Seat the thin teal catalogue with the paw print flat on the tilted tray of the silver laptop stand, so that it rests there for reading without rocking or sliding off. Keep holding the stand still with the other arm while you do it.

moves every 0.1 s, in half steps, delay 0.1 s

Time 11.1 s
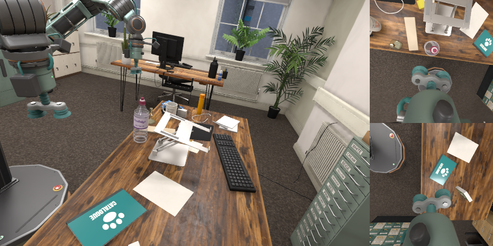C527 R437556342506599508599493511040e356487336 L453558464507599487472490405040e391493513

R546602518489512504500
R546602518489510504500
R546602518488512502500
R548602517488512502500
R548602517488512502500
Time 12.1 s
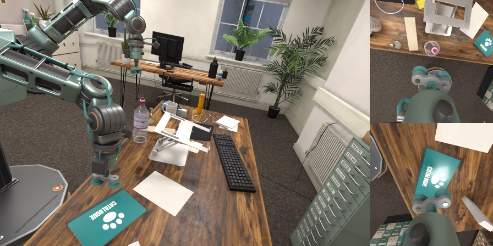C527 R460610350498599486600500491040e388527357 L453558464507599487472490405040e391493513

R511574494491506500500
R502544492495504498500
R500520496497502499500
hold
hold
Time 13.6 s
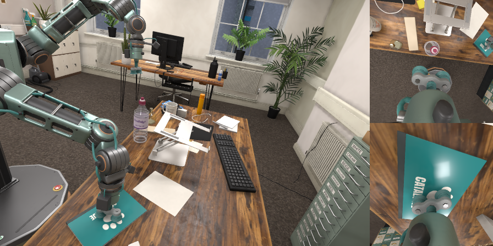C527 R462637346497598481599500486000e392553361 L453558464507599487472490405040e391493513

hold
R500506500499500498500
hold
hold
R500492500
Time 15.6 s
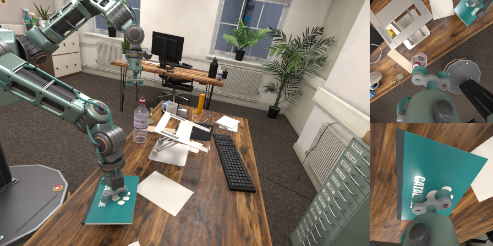C527 R464627356512598485579500562000e390534361 L456566447507599485412499452040e396493501

R505500522499460498500 L503518473502538492500
R505500522499460498500 L502518474502538495500
R504500520500462500500 L503520473502538495500
R504500520500462500500 L505520472501538493500
R504500520499462498500 L504520475501538493500
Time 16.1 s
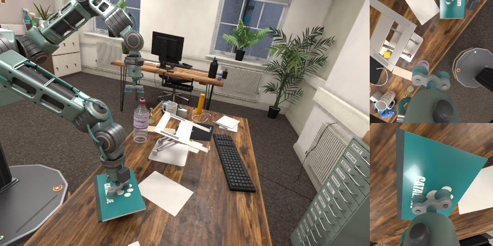C527 R465627362516598489553500585000e390532363 L457571440507598484401505486040e398494496

R504500520499462498500 L504520475501538493500
R505500522499462498500 L504520475501540493500
R507500521499460498500 L504520475502538492500
R507500521499460498500 L504520475502538492500
R504498520499462498500 L503520476502538495500
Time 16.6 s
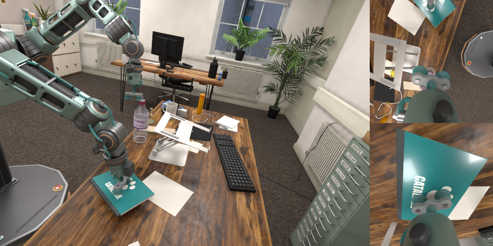C527 R466627368519598495521501598000e389531365 L458577434508598483403511520040e400495490

R504500520499462498500 L503522476502538495500
R505500522500462500500 L504522475502538492500
R505502522500460500500 L504522475502538492500
R505500522501460497500 L503522476501538493500
R504502520501462497500 L504522477501538493500
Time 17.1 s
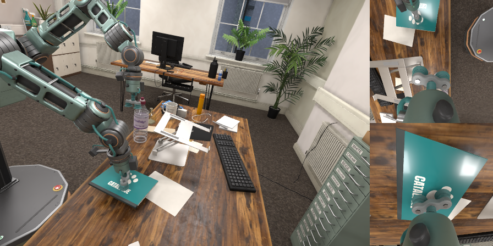C527 R467627373519598501486501599000e390532367 L459582427507598482416516553040e402497483

R504504520502462499500 L504522477501540493500
R505508518500462500500 L504522475502540492500
R505510518500462500500 L504522475502538492500
R504514516500462500500 L503522476502538492500
R503516514501460497500 L504522477501538493500
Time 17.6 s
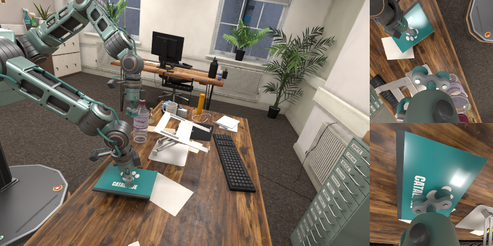C527 R469629378516598508454501589000e390536368 L460588421507598481441519579040e403499477

R501518511501460497500 L504522477501538493500
R502520508502464499500 L505522477501538493500
R503526505502472499500 L504522475501538490500
R504530503502482499500 L503524476501538490500
R501528502 L503522476502538492500
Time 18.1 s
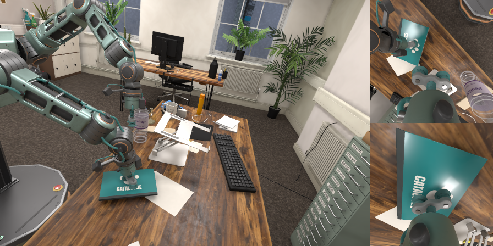C527 R469635381514598512429501571000e391543368 L461594415507598480473521594040e404503470

R500522500500498500530 L504522477502538492500
R500514500 L504522477502538492500
L505524477501538493500
L505526477501538493500
R499500498 L504524477501538490500
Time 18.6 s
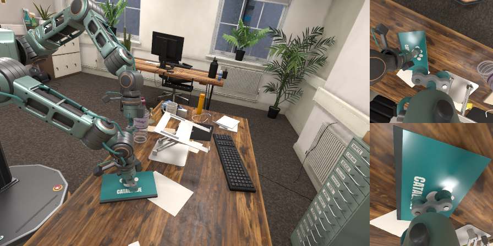C527 R469638381513598513428501569040e392548368 L462600409507598479508521598040e405506463

R496488497 L503520476501538490500
R494472494501502497500 L504522477501538490500
R490446490504508491500 L504524477502538492500
R485420485505514484500 L505524479501536490500
R479402482507518480500 L502522478501538490500
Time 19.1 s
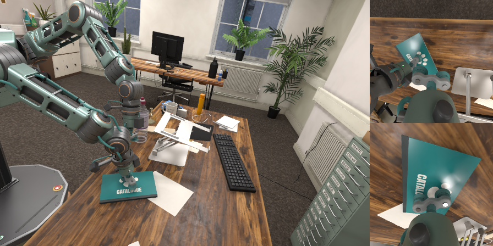C527 R468630379518597514431503572040e391539368 L463606403507597478543517589040e406511456

R476396477509520479500 L502524478501538490500
R475396475511520478500 L505526479501538490500
R474398473511520478500 L505526479501538490500
R474398473511518478500 L504526482501538490500
R475402475512518480500 L502526483501538490500
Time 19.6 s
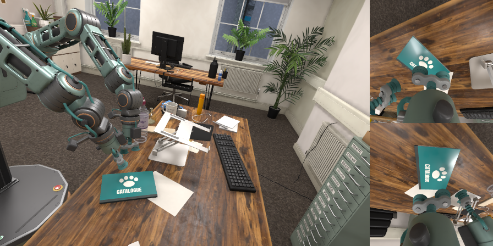C527 R462604373540590516446509584040e380509365 L464613397507597477572511569040e407517450

R480420481511514483500 L501530486502536492500
R485442485509510488500 L503530485501536490500
R493470492 L502532487501538490500
R499490498501502497500 L503528489501538490500
L503526494501530493500
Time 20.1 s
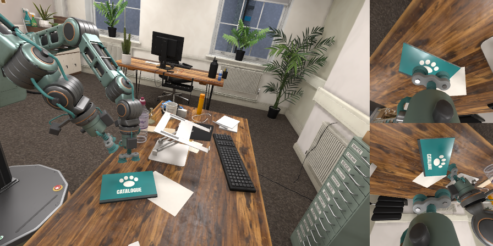C527 R458588369552584518455508589040e369494361 L465621394507597476591503541040e407523445

L503518496500522496500
L498510496501512497500
L499504498501504497500
L500500500
hold
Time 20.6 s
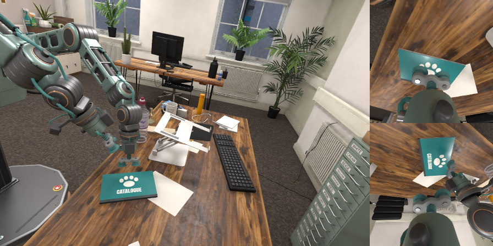C527 R458588369552583518456509589040e369494361 L465624392507597475596500528040e407527443

hold
hold
L499514498
L500530496
L500544491
L501548490500500500460
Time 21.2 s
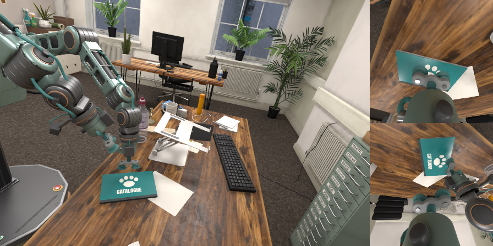C527 R458588369552584518456509589040e369494361 L465628392507597475596500528040e408529442

L500540491
L501526493
L502518495
L500516496
L499512498
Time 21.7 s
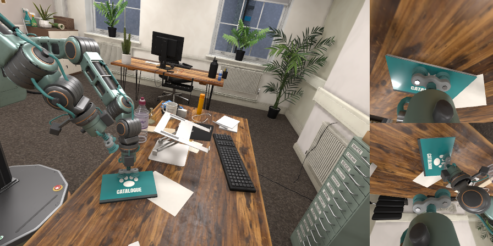C527 R458588369552584518456509589040e369494361 L465636390507597475596500528000e409537440

L500506500
hold
hold
hold
L500490500
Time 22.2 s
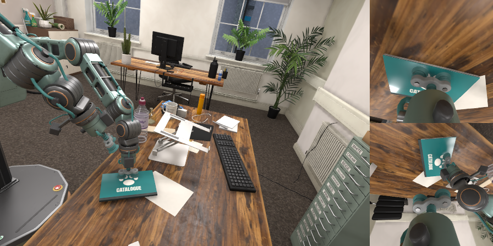C527 R458588369552584518456509589040e369494361 L465637390507597476596500528000e409539440

L500474500498498501500
L504446498498490501500
L504422495498482501500
L508406486498474501500
L514400481498470501500
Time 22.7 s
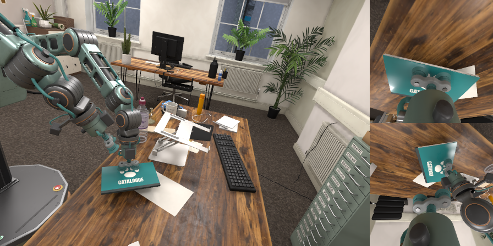C527 R458588369552584518456509589040e369494361 L466625389509597476593501537000e407531440

L518398474499468503500
L521398477499466503500
L531402494499464503500
L543412520499466503500
R500500500 L552432549501466502500
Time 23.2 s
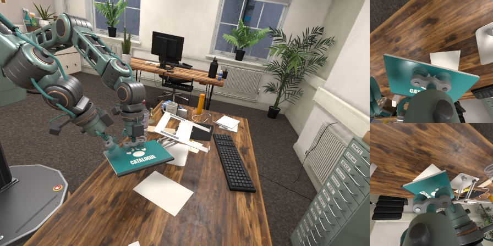C527 R458588369552583518456509589040e369494361 L472599385513597480577503563000e403521440

R502500504 L558452571500466500500
R512500518503504496500 L557470583500466500500
R528498539507508492500 L557482590501466502500
R545498564509510488500 L556494593501466502500
R557496583512512484500 L554500594501466502500
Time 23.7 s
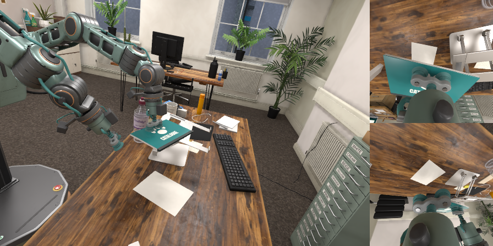C527 R462588374556581518459508591040e370495363 L486589405516598486554503584000e407519448

R565496592514514481500e525534525 L551502593503466501500
R565494592515516478500e528540514 L552498595503466501500
R564494590516516480500e533548509 L553500592503466501500
R565496592516514480500e535556513 L550502587503468501500
R565500592516514480500e539570513 L540502572502474499500
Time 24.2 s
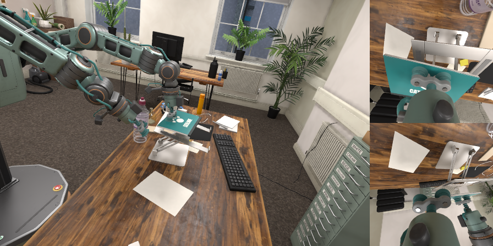C527 R478587398570568520472501596040e378505369 L500589429517598493526502596000e413526457

R561508585516514480500e539580513 L530500554502480499500
R544522558514510483500e533576507 L515500528502490499500
R526534534511508487500e523560505
R511526512 L502498499
hold
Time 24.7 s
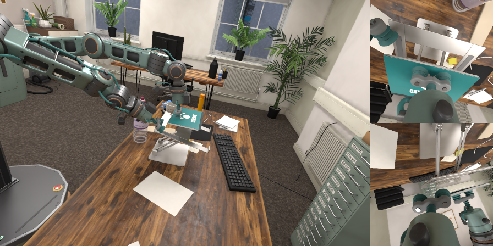C527 R490592414581555520481493598040e386523372 L505590439517599496515501599000e416534460

L500498500
hold
R502502499500500500460 L502500499501500497500
R504512503499500498500
R505522504e508524498
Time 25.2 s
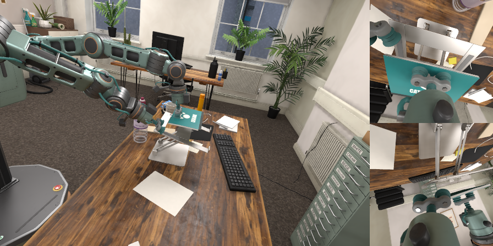C527 R490593414581555520481493598040e387524372 L505589439517598497515501599000e416534460

R505524504e509526491
R503520501502500499500e507520487
R501516502
R501512502
R501510502
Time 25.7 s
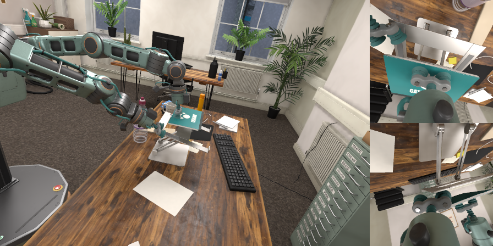C527 R491597415582554520481493598000e389529371 L505589439518598497515501599000e416533460

R501506502
hold
hold
L497514499499500503500
R499506503 L493532499499500507500
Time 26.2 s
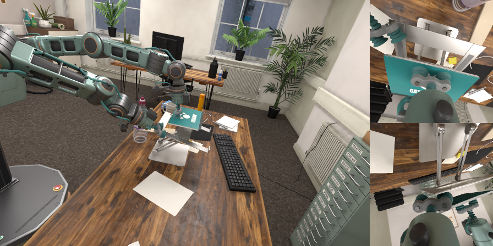C527 R491598415582554520481493598000e389530371 L505589439517598497515501599000e416533460

L493542499500502509500
L496540500500502509500
L497530499
L499522498
L500514500
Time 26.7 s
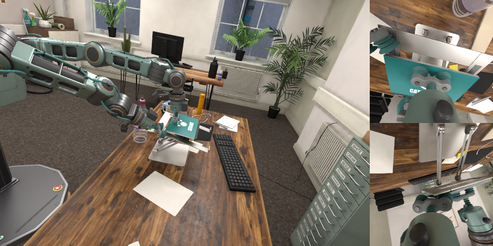C527 R491598415582554520481492598000e389530371 L503599438510599497515502599000e418542460

L500514500
hold
hold
hold
hold
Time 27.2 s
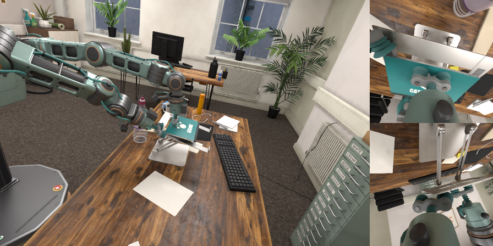C527 R491598415582554520481492598000e389531371 L503601438510599497515502599000e418542460

hold
hold
L504500500
hold
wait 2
L500504500
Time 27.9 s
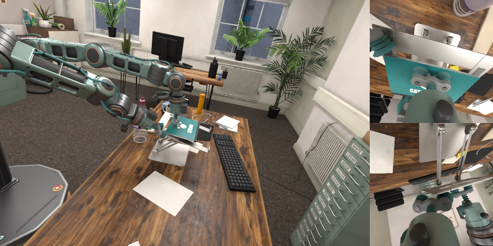C527 R491598415582554520481492598000e389531371 L503601438510599497515502599000e418543460

L500506500
L501506502
L503506501
L506504499500500496500
L511504499499500494530
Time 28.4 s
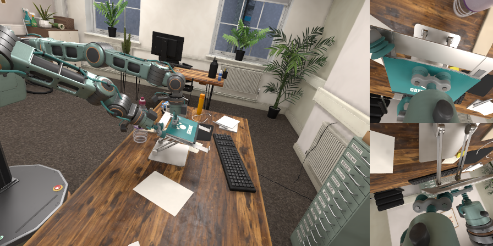C527 R491598415582554520481493598000e389531371 L503602438511599497515501599000e418542460

L517504498497500490500
R499506503 L521504497497500486500
L528504496498500483500
L529504498497500481500
L530504497496500480500
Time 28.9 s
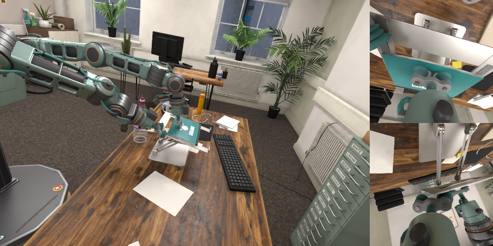C527 R491598415582554520481493598000e389531371 L508602438521598495515501599040e418542460

L530502497497500479500
L529504498498500480500
L528504496497500481500
L526504497498500483500
L522504499498500485500
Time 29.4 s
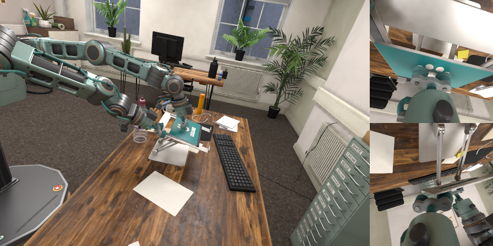C527 R491598415582554520481492598000e389531371 L514602437537593493516502599040e418541460

L518506499498500488500
L513504499497500490500
L508504498
hold
hold
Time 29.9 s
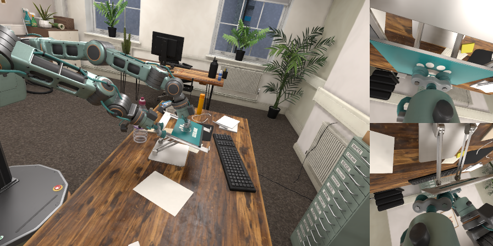C527 R491598415582554520481493598000e389531371 L518602437545589491516502599040e418541461

hold
L499492498
L496482497
L482478501
L463478504
L449482507
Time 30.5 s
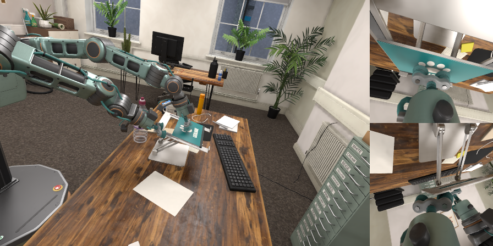C527 R491598415582554520481492598000e389531371 L516600436545589491516502599040e417536461

L445490508e481424527
L449500507e482442526
L455508506e487458518
L472514504e494480510
L489518501e502500504
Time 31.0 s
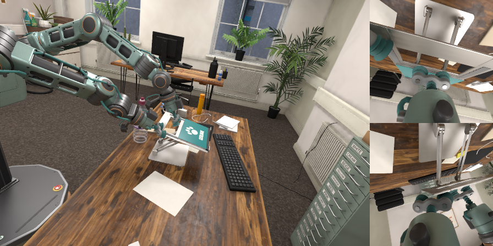C527 R491598415582554520481493598000e389531371 L504598438545589491516502599040e412517467

L509516500e507518496
L523510496e510528490
L529504495e513534486
L532504496e513538486
L532506496e511540487
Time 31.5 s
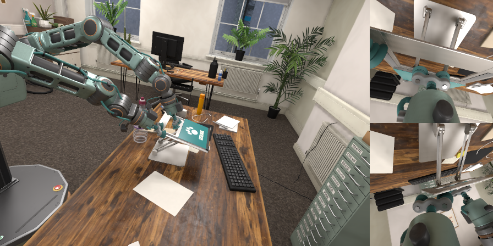C527 R491598415582554520481493598000e389531371 L506601438544589491516502599040e414522466

L529508498e513540486
L521506497e509532491
L515504498
L508502498
hold
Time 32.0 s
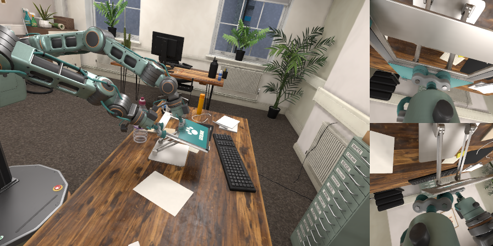C527 R491598415582554520481493598000e389531371 L512602437544589491516502599040e416530464

hold
hold
hold
L504484500
L501466502
L482446512
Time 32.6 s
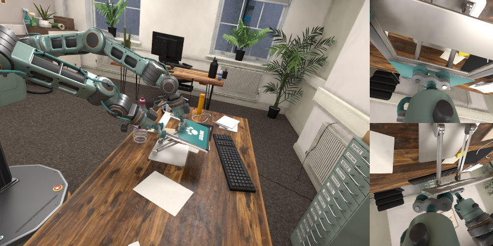C527 R491598415582554520481492598000e389531371 L513600437545589491516502599040e416531463

L456436524
L434432534
R496502502498498501540 L423438538
R496492500 L430450534
R492476498 L447464525501500502500
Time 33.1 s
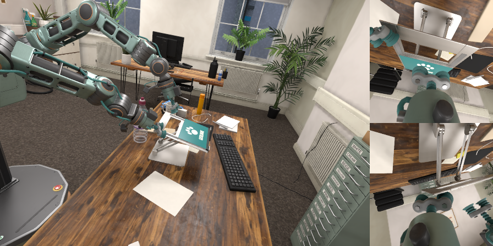C527 R491598415582554521480493598000e389531371 L499584444545589491516502599040e408508472

R474458487 L473482513
R452450476
R433456466 L498500501
R424466462
R432474467500500500500
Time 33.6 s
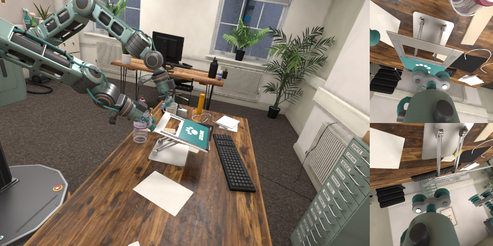C527 R480588409582554520480493598040e384517364 L494581447545589492516501599040e403500476

R447482474
R472492486
hold
hold
hold
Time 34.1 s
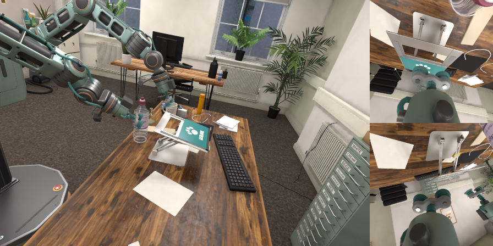C527 R471585405582554520480493598040e379507357 L494581447544589492516501599040e403500476

L499500498
hold
L499500498
L497500499
hold
hold
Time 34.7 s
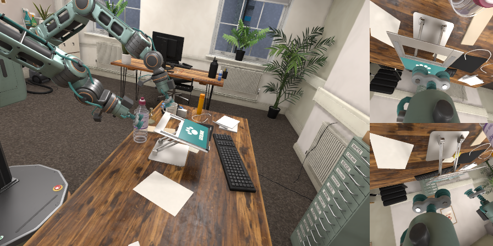C527 R471585405582554520480493598040e379507357 L494581447545589492516501599040e403500476

hold
hold
hold
hold
hold
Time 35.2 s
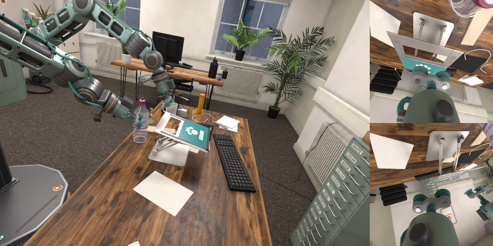C527 R471585405582554520480493598040e379507357 L494581447544589492516501599040e403500476

hold
hold
hold
hold
hold
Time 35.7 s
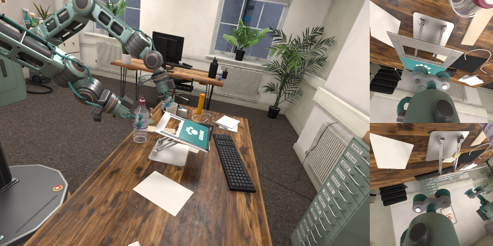C527 R471585405582554520480493598040e379507357 L494581447544589492516501599040e403500476

done
